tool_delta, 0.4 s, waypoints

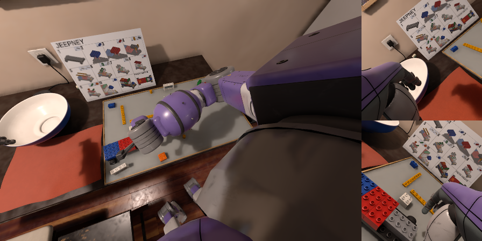R -157 483 198, -1 100 1, -52 -1 85, 49, tips 16 2 124, 15 89 125, 6 44 74, -10 40 66. L -523 358 66, 0 100 0, 19 0 -98, 96, tips 15 12 123, 21 -106 124, 4 -106 125, -13 -107 122. Base. Head -41 61. Camera 580, 0 87 48, 100 0 0

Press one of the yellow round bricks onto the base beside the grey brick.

R446478503501500466473t499519500i499481500m500500500r500500499 L500500500 B500500500
